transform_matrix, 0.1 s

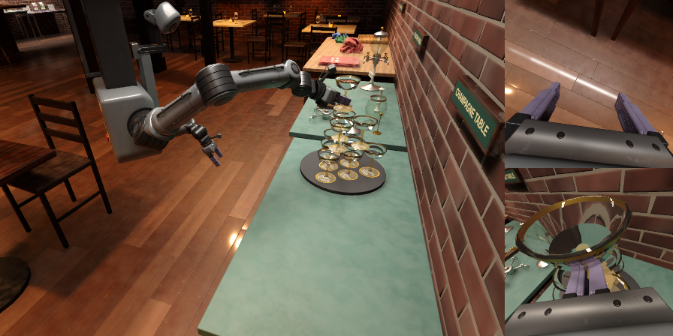R 729 -439 1061, 90 -17 -40, -18 -98 0, 9. L 468 255 530, 42 -25 -87, -54 -84 -2, 94. Base. Camera -103 -1234 1450, 40 75 -53, 88 -48 -1
right matrix: 0.393 -0.182 0.901 0.729 -0.073 -0.983 -0.167 -0.439 0.917 0.000 -0.400 1.061; gripper: 0.009
left matrix: 0.728 -0.540 0.424 0.468 -0.481 -0.842 -0.246 0.255 0.489 -0.024 -0.872 0.530; gripper: 0.094
base: 0.000 0.000 0.000

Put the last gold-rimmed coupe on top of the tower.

right matrix: 0.387 -0.182 0.904 0.748 -0.067 -0.983 -0.169 -0.442 0.919 0.005 -0.393 1.048; gripper: 0.000
left matrix: 0.727 -0.540 0.424 0.468 -0.481 -0.841 -0.247 0.255 0.490 -0.024 -0.872 0.531
